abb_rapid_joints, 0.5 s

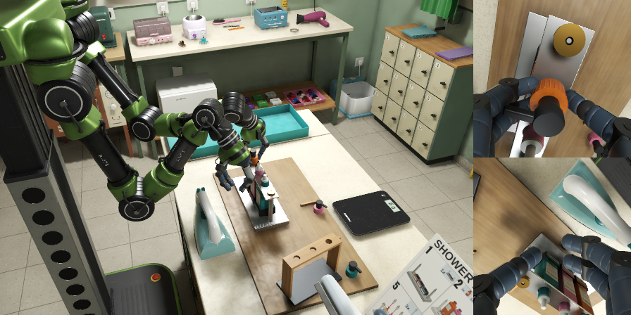R joints 6 9 135 -23 -108 -159, 459 -302 253, 0 0 -100, -75 66 0, 20, tips 0 -19 145, 12 18 147, -12 18 147. L joints -36 29 87 -29 -87 -138, 587 -80 167, 1 0 -100, 98 22 1, 23, tips 0 19 144, 12 -21 146, -12 -21 145. Torso joints 703. Base. Camera 236 -1160 1006, 21 78 -59, 96 -28 -3
T_ROB_R: MoveAbsJ [5.9,9.0,135.3,-23.1,-108.3,-159.2], vmax, fine, tool0;
T_ROB_R: g_MoveTo 20.1;
T_ROB_R: Set_thumb [0.0,-19.1,145.4];
T_ROB_R: Set_index [11.5,18.1,146.6];
T_ROB_R: Set_middle [-11.5,18.0,146.6];
T_ROB_L: MoveAbsJ [-35.9,28.6,87.4,-28.9,-86.7,-137.5], vmax, fine, tool0;
T_ROB_L: g_MoveTo 22.7;
T_ROB_L: Set_thumb [0.0,18.8,144.1];
T_ROB_L: Set_index [11.5,-21.3,146.1];
T_ROB_L: Set_middle [-11.5,-20.7,145.5];
Set_torso [702.5];
Set_base [0.0,0.0,0.0];

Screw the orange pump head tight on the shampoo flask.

T_ROB_R: MoveAbsJ [5.9,9.3,135.2,-23.1,-108.4,-159.3], vmax, fine, tool0;
T_ROB_R: g_MoveTo 20.0;
T_ROB_R: Set_index [11.5,18.6,146.5];
T_ROB_R: Set_middle [-11.5,17.7,146.7];
T_ROB_L: MoveAbsJ [-35.9,28.7,87.7,-28.9,-87.1,-137.9], vmax, fine, tool0;
T_ROB_L: g_MoveTo 8.0;
T_ROB_L: Set_thumb [0.0,-10.0,129.5];
T_ROB_L: Set_index [11.5,4.4,136.3];
T_ROB_L: Set_middle [-11.5,4.1,135.8];
Set_torso [701.7];
